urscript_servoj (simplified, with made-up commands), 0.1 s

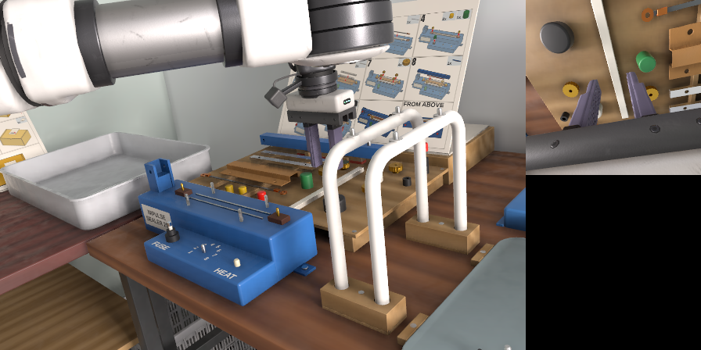R joints 50 89 -96 92 -91 85 -131, 788 -40 54, 0 0 -100, 13 99 0, 34. Torso joints 654. Base. Camera 113 -473 328, 71 62 -33, 60 -78 -15
servoj([0.8745, 1.5592, -1.6669, 1.6081, -1.5907, 1.4758, -2.2801])
rq_move(175)
set_torso([0.654])
set_base([0.000, 0.000, 0.0000])

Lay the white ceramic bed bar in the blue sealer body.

servoj([0.8731, 1.5515, -1.6750, 1.6055, -1.5987, 1.4683, -2.2799])
set_base([0.000, 0.000, -0.0001])
